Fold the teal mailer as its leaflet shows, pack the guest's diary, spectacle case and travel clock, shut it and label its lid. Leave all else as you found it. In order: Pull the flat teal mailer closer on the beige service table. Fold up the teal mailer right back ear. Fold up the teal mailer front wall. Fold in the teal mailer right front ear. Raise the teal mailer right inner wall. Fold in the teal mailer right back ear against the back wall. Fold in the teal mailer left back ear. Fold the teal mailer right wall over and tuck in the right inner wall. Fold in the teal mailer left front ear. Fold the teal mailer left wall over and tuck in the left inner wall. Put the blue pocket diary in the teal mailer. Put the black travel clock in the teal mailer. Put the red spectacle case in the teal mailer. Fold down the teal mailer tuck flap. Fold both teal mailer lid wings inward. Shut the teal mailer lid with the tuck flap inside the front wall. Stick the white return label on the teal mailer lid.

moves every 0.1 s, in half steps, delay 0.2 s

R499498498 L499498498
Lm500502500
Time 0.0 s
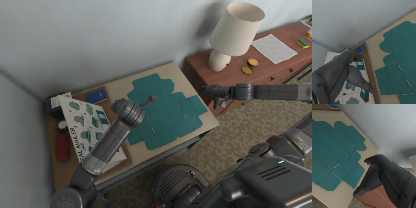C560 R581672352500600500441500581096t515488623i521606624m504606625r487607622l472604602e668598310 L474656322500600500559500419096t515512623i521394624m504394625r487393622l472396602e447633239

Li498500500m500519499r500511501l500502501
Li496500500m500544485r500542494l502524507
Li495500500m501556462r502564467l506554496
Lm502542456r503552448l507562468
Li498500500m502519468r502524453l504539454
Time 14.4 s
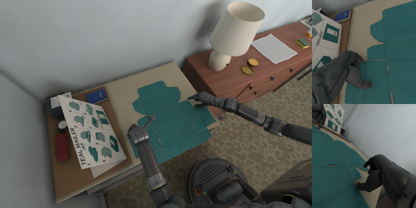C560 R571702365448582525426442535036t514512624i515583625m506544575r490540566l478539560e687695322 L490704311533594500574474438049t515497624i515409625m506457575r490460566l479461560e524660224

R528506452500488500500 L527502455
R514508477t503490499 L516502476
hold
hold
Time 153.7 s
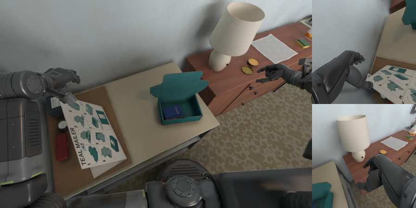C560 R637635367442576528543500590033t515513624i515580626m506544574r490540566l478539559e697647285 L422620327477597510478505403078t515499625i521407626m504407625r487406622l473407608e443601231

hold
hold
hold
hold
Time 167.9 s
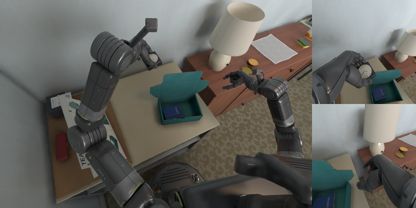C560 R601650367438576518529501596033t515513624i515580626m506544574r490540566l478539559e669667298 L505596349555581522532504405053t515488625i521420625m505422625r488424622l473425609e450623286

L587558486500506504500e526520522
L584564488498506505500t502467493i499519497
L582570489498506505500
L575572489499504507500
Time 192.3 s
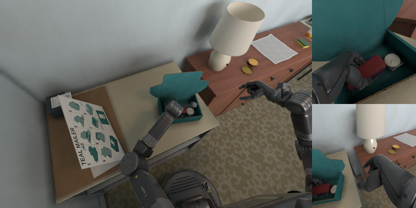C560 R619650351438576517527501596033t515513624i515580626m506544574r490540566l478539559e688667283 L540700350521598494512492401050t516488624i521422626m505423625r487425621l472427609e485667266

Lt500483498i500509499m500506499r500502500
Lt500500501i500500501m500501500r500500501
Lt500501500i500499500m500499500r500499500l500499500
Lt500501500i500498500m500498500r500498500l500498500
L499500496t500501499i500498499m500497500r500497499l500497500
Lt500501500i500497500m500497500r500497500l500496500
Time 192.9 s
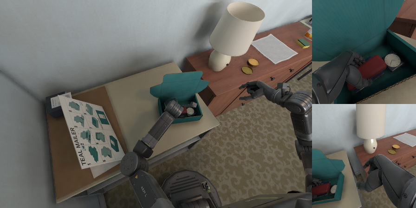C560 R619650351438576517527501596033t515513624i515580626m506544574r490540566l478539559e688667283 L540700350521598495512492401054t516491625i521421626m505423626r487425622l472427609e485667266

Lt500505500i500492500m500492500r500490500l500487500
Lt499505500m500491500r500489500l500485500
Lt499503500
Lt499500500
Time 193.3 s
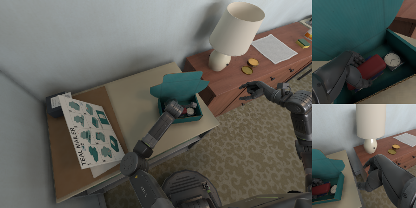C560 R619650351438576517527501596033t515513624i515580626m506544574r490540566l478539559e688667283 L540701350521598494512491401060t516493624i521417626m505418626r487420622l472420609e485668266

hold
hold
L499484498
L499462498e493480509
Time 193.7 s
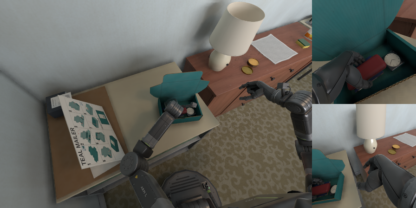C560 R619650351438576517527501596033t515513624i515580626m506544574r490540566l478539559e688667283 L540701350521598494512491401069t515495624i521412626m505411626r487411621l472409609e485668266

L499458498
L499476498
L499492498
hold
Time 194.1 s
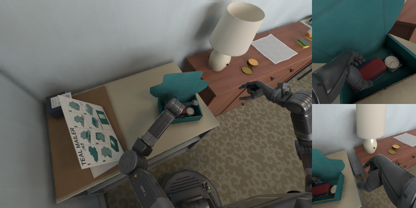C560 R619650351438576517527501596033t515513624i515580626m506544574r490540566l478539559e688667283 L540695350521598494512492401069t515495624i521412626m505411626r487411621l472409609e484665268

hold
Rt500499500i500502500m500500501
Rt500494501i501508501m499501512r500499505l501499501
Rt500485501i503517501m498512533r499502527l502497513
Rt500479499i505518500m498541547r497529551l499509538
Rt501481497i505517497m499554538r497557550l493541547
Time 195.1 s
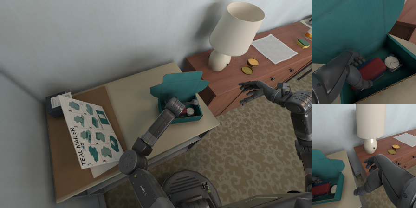C560 R619650351438576517527501596093t515490623i521603625m504593626r487587624l473574610e688667283 L540695350521598494512491401069t515495624i521412626m505411626r487411621l472409609e485664268

Ri500502499
R482494499504498494500t500504501i500496500m500493500r500496499l500494503 L499484496t500495500i500503500m499504500r500505500l500506501
R445484503514492481500t500510501i500491500m500487500r500489500 L499448496t500489500i500508500m499510500r500510500l500512501
R412474507520488470500t500515501i500491500m500488500r500489500l501491504 L492430497503508501500t500488500i500510500m500512500r500512500l500513500
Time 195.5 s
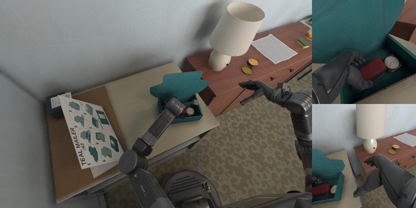C560 R619650351438576517527501596096t515488623i521604625m504606625r487607622l472603603e688667283 L540695350521598494512491401069t515495624i521412626m505411626r487411621l472409609e485664268

R400470508523488467500t500514501i500494499m500488500r500489500l501491503 L478454489504526505500t500489500i500510500m500512500r500512500l500510500
R398472509523488467500t500512500i500492499m500488500r500489500l500490502 L467482481506540509500t500490500i500512500m500511500r500510500l500504500
R400472508521488468500t500512500i500490500m500488500r500489500l500488501 L463492478508544510500t500492500i500506500m500506500r500505500l500505500
R400472510518488471500t500511500i500489500m500488500r500489500l500487500 L468494479510546509500t500498500i500506500m500504500r500503500
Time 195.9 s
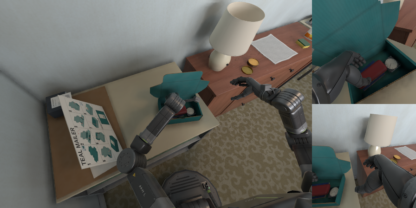C560 R604647353452584523518484597075t515502624i521592626m504592625r487594622l473592608e677663295 L538684349519598494504493400046t515483624i521422626m504423626r487423621l472423609e482660269

R403472507517488474500t500511500i500488500m500488500r500488500l500489500 L470496480513544510500
R403474505516490474500t500510500i500488500m500488500r500488500l500490500 L473496481513544510500t500496499i500505499m500503499
R403472505514490477500t500509500i500488500m500495500r500488500l500495500 L475496482513544510500t500498500i500501500m500500499
R405474506511492480500t500508500i500494500m500495500r500494500l500496500e415454525 L476498484515544511500
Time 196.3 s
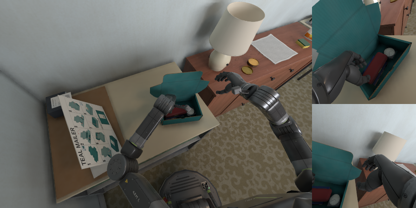C560 R583641356469590532504468595048t515515625i521580626m504576625r487580622l473576609e658656307 L531684345510599496471499404033t515478624i521430626m504430626r487429621l473428609e475659263

R405474506508492482500t500503500i500495500r500496500e417452518 L479500485515544511500m500499500
R405476510505494485500i500499500m499500500l500499500e414454511 L481500484513544512500i500499500
R408480518502494488500t501505499i500495499m500499500 L483500485515542511500
R423492523501494493500t500501500i500499500 L485500484516542513500
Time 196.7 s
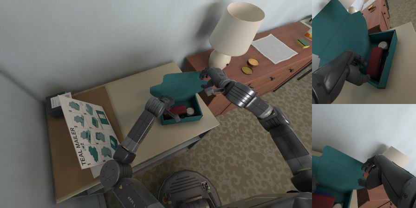C560 R562636358482591538491460591029t515525625i521569626m504569625r487569622l472570609e639646313 L525684342502600505441505420030t515476624i521431626m504431625r487430621l473428609e469658257

R457514522t500503500i500498500 L486500486516542513500
R489532520t500499500i500501500 L488500487514542514500
R500540517501500502500 L493500488514544514500
R501534513 L493498488516544513500
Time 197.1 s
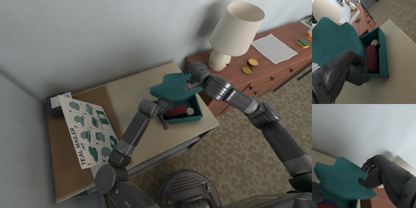C560 R545635363487592538485460591025t515527624i521566625m504568625r487568622l472570609e624640314 L521684339496598517418507443030t515476624i521431626m504431625r487430621l473428609e466657254

R500518506 L491500489516542513500
L492508490513534512500
L498522494507520508500
R504498499 L501534497e501508497
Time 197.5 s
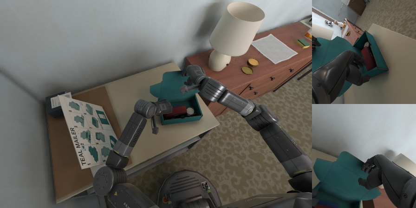C560 R545642366487591538486460590026t515526624i521567625m504567625r487568622l472570609e625644313 L519684338494595530404503473030t515476624i521431626m504431625r487430621l473428609e465657252

L504538499
L502530499
L504514499
hold
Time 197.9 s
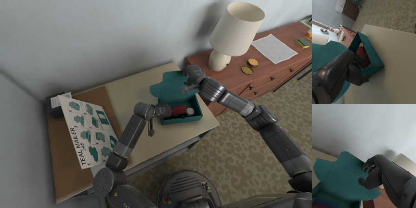C560 R545642366487591538486460590026t515526624i521567625m504567625r487568622l472570609e625644313 L518691337494594534402500481030t515476624i521431626m504431625r487430621l473428609e465659251

hold
L502498499
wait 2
R503496497 L504496499
L504498500
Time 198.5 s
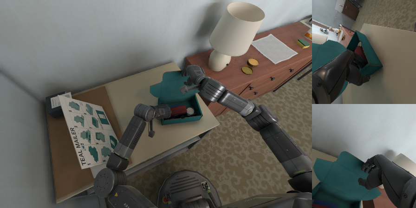C560 R545642366486591538486460590026t515526624i521567625m504567625r487568622l472570609e625644313 L518693337494594534402500481030t515476624i521431626m504431625r487430621l473428609e465660251

hold
hold
hold
R508466482t500498500i500503500m500503500r500502500l500503500
R510438472
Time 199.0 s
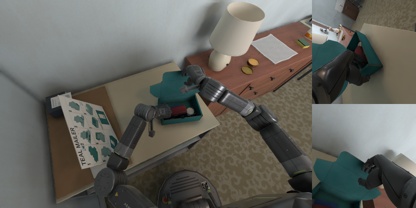C560 R545642366486591538486460590026t515526624i521567625m504567625r487568622l472570609e625644313 L518694338494594534402500481030t515476624i521431626m504431625r487430621l473428609e466660251

R507444491493500499500l500502500
R502470516486502497500e482460503
R501488519 L502498499
hold
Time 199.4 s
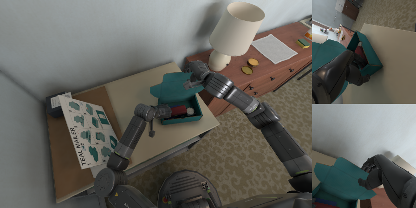C560 R546633363487593535486463592030t515524624i521570625m504570625r487570622l472572609e624639314 L518693337494594534402500481030t515476624i521431626m504431625r487430621l473428609e466660251

hold
R504496499
hold
R501498504498500501500
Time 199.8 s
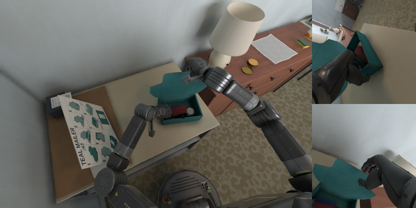C560 R546632365488594533486466593031t515524624i521570625m504570625r487570622l472572609e622636314 L518693338494594534402500481030t515476624i521431626m504431625r487430621l473428609e466660251

R497502529491500499500
R490506551486498497500
R494522539488498498500
R499536513496500500500
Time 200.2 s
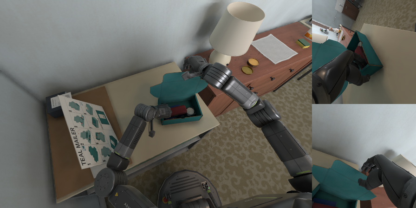C560 R545633370489595528486470594031t515524624i521570625m504570625r487570622l472572609e621635314 L518693337494594534402500481030t515476624i521431626m504431625r487430621l473428609e466660251

R504540500
R505532496
R504518494
hold
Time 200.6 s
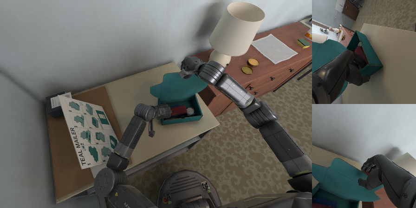C560 R544640373489596525485474595031t515524624i521570625m504570625r487570622l472572609e619637313 L518693338494594534402500481030t515476624i521431626m504431625r487430621l473428609e466660251

R502498499
R502498499
Rt500502500i500498500m500497500r500496500l500497500 Lt500497500i500504500m500502501r500503500l500503500
Rt500505500i500496500m500495500r500494500l500495500 Lt500495500i500506500m500504501r500505500l500505500
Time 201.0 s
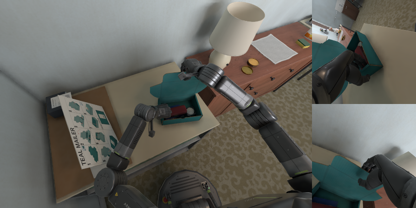C560 R544642373489596525485474595031t515524624i521570625m504570625r487570622l472572609e620639313 L518693338494594534402500481030t515476624i521431626m504431625r487430621l473428609e466660251

Ri500496500r500494500l500495500 Lt500495500i500506500m500505500l500505500
Rt500504500i500496500m500495500r500494500l500495500 Lt500495500i500507500m500506500r500505500l500505500
Rt500503500i500496500m500495500r500494500l500495500 Lt500496500i500507500m500506500r500505500l500505500
Rt500503500i500496500m500495500r500494500l500495500 Lt500496500i500507500m500506500r500505500l500505500
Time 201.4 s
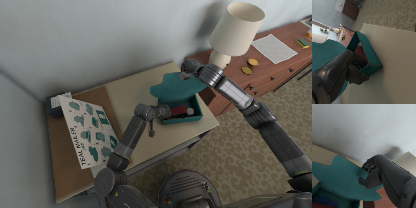C560 R544642373489596525485474595022t515528624i521566625m504566625r487564622l472568609e620639313 L518693338494594534402500481021t515471624i521436626m504435626r487434621l473433609e466660251

Rt500503500i500496500m500495500r500494500l500495500 Lt500496500i500507500m500506500r500505500l500505500
Rt500504500i500496500m500495500r500494500l500495500 Lt500495500i500502499m500506499r500505500l500505500
Rt500504500i500495500m500495500r500494499l500495500 Lt500495500m500506499r500505500l500505500
Rt500504500i500495500m500495500r500495499l501495500 Lt500499500i500503499m500502499r500506500l500506500
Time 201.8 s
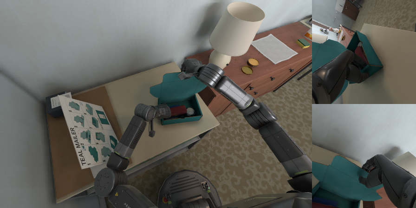C560 R544642373489596525485474595014t515532624i521561625m504560625r487557622l472561609e620639313 L518693338494594534402501481009t515466625i521443627m504442626r487440622l473439609e466660251

Rt500504500i500495500m500495500l501495500 Lt500491497i499509498m500503498r500502500l500508500
Rt500504500i500495500m500495500l500495500 Lt501483493i499513496m501505497r501503499l500506500
Rt500499500i500495500r501500500l500497500 Lt502477490i499515495m501507497r501504498
Rt500504499i500498499m500499499l500499500
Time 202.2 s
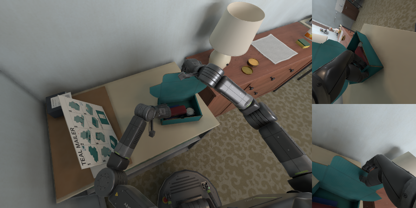C560 R544642373489596525485474595004t515536624i521556625m504553625r487552622l473555609e620639313 L518693338494594534402500481006t515465625i521445626m504443625r487444622l472447610e466660251

Rt501513496i500496498m500498498r500499499l501498499
Rt502521492i499492496m500496497r500498499
Rt502522491i499491496m500495497 Lt502478491
Rt502522491i499490496m500494497r501497499
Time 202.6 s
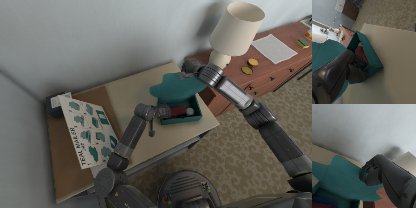C560 R544642373489596525485474595000t515537624i521552625m504552625r488552621l472554609e620639313 L518693338494594534402501481005t515464624i523446626m505444625r488444622l473449609e466660251

Rt502521492
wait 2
L501502497
R503496497504502500500 L501506497
R506498483520502503500 L501506497
R508502467537500507500 L501506497
R510508461544500508500e547546498
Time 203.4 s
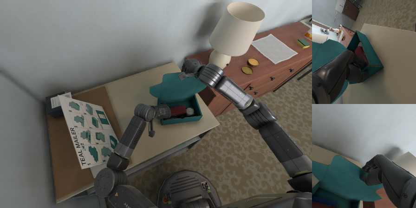C560 R544642373489596526485473595000t515538624i520552625m503551625r488552621l472554609e620639313 L518693338494594534402501481004t515465624i523446626m505444625r488444622l473449609e466660251

R508512462546502507500e542542496
R508516467546502507500 Lt504478491
R507522469546502507500
R507528474544502508500
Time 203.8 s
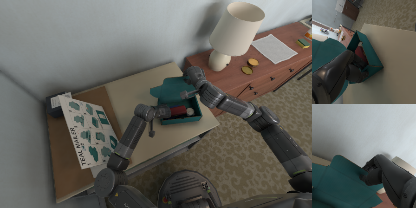C560 R545643366485583554487444582000t515538624i520552625m503552625r488552621l472555610e629648313 L518693338494594534402501481004t515465624i523446626m505444625r488444622l473449609e466660251

R507532480544502508500
R505538485543502506500e519540484
R504542490543502506500t501519492i500489495r500496498l500496499e515536483
R504544494544502508500e510538483
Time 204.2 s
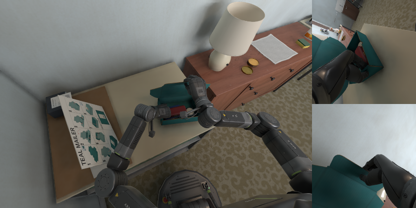C560 R546644360480558579491419558000t515539624i520553625m503552625r488553622l472556610e635657310 L518693338494594534402501481005t515465624i523446626m505444625r488444622l473449609e466660251

R504542499544502508500e504536483
R503540501546502507500e497530486
R503538503544502508500e488524487
R503536503544502508500e480520489
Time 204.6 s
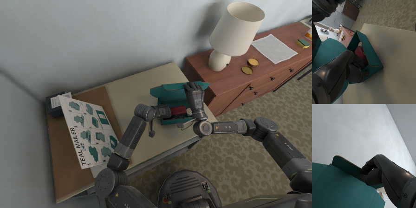C560 R546650358478527594495404527000t515540624i521552625m503552625r487553621l472554609e638664307 L518693338494594534402501481005t515465624i523446626m505444625r488444622l473449609e466660251

R502532506542502507500
R501522504526500505500
Li497514494m500505498r501504498
hold
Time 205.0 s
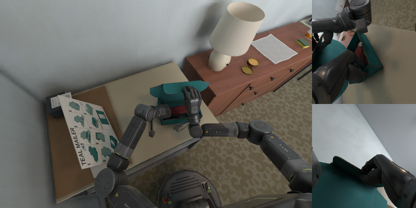C560 R546655358478493597501400493000t515540624i521552625m503552625r487553621l472553609e635668304 L518693338494594534402501481005t516465624i523446626m505444625r488444622l473449609e466660251

hold
R501486502480502497500t501510497i499495498m501496499r500498499 L500502500t502488496i500507497m500502499r500502499
R501468497461504494500t500501500i500500501m500499500r500500501 L500498500t501500500i501500500m501500500r499500500
R500460496454502493500t500499500i500501500m500501500r500501500l500501500 Lt500501500i501499500m500499500r500499500l500499500
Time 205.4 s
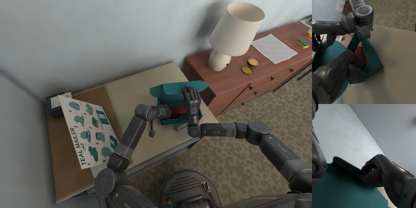C560 R546655358477489597502401489000t515539624i521552625m503552625r487553621l472553609e634669304 L519694338494594534402501481005t515465624i520446626m504444625r488444621l473449609e466660251

R500458496452502493500t500499500i500502500m500502500r500502500l500502500e507478512 L502492499t500501500i501499500m500498500r500498500l500498500
R501456493454502493500t500499499i500502499m500503499r500503499l500502500e497472514 L500464496t500502500i501498500m500498500r500497500l500497500
R502452488455500495500t500498500i500503500m500503500r500503500l500502500e491470515 L501438493499496498500t500502500i500498500m500497500r500497500l500496500
R506442476455500495500t500492499i500509500m500510500r500509500l500510500e483466516 L501450493496482489500t500508500i500488499m500492500r500492500l500489500
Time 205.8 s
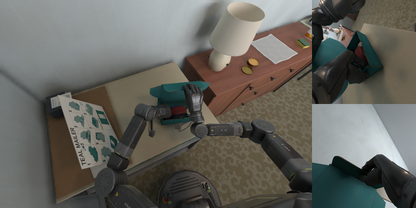C560 R546649358479522595497402521001t515537624i521553625m503554625r487554622l472554609e637666306 L518693338494594534402500481009t515467624i522444626m505443626r488443621l473448609e466660251

R513440469455500496500t500487500i500513501m500513501r501509500l500514500e480466515 L499478496492466480500t500508500i499487499m500490500r500490500l500485500
R544460480458498508500t500491500r500510500l500511500e514484507 L496496500491458473500t500505500i499490499
R579486503459498521500r500507500l501507500e555504497 L494498502491456473500i499497500l500492500
R598498525458500525500e574512492 L495498504491456473500m499499500l500496500
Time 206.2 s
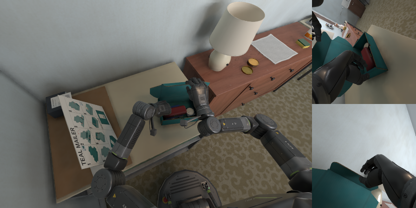C560 R547639353481553583493415553017t515530624i521562625m503563625r487562621l472564609e634659309 L518684337497595530405507468023t515473624i522435626m505435625r488435621l473438609e464657250

R597498536459502527500i500501500e569508489 L495496504491458473500
R586504541461504526500m501500500l500501500e558508489 L493496503493458473500
R576510543461504526500e549508489 L489494504493456473500
R567520544459506527500e542510485 L488492507493456473500
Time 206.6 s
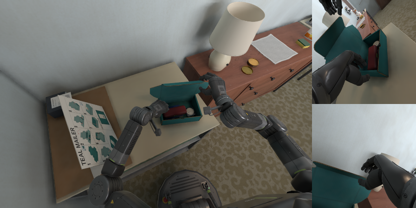C560 R565638356469571563506436576028t515525624i521568626m503568626r487568621l473570609e647660308 L517684337508597524424522439028t515475624i521432625m504432626r487431621l473429609e462660244

R561530544460508529500e533512485 L486490508493458473500
R552540544462508528500 L484488509491458473500
R545548542461508526500 L483484511491458473500
R538550541462508528500 L478478515492458471500
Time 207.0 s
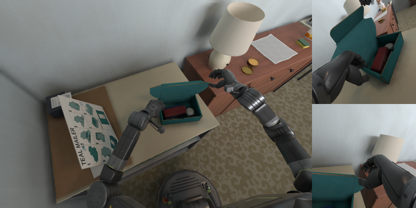C560 R579643365455579541520464591028t515525624i521568626m504568626r487569621l473571609e657662305 L514683339521595524454531417028t515475624i521432625m504432626r487431621l473429609e460662239

R529548536465508525500 L474472517492458471500
R516530519478506515500 L471462518492458471500
R506508504 L465452521491458471500
L460442523490460470500
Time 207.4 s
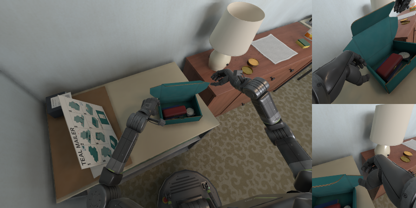C560 R587654373441578521530496595028t515525624i521568626m504568626r487569621l473571609e659667302 L510679343533591526489531406028t515475624i521432625m504432626r487431621l473429609e460664238

R501498497 L457434526490460470500
L460430534488460470500
L469434541485462469500
L488450555484462470500
